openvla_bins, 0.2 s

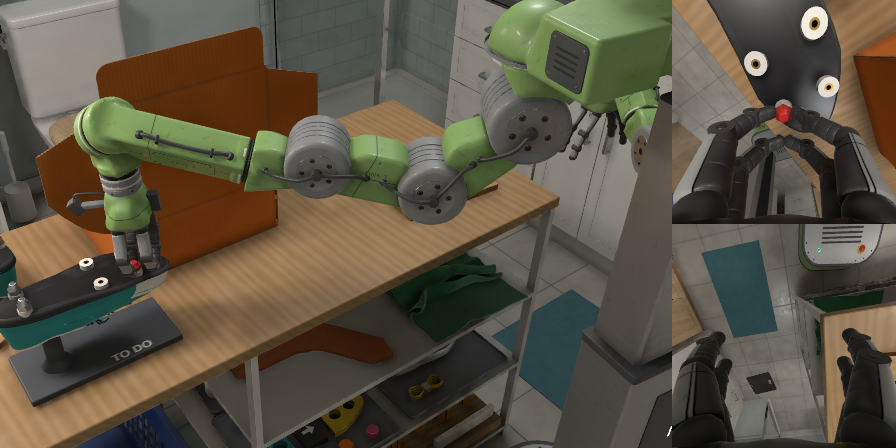R 582 -183 1734, -1 81 59, -88 27 -38, 126, tips 18 -74 147, 18 74 147, -18 74 147, -18 -74 147. L -315 62 1258, 6 80 59, -8 -59 80, 14, tips 19 14 146, 18 -16 146, -18 -5 143, -18 7 143. Base. Camera 982, 1 -81 -59

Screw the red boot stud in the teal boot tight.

128 128 128 128 128 128 255 128 128 128 128 128 128 128 128 128 128 128 128 128 128 127 128 136 133 23 129 133 130 127 118 130 128 125 129 128 131 129 128 128 128
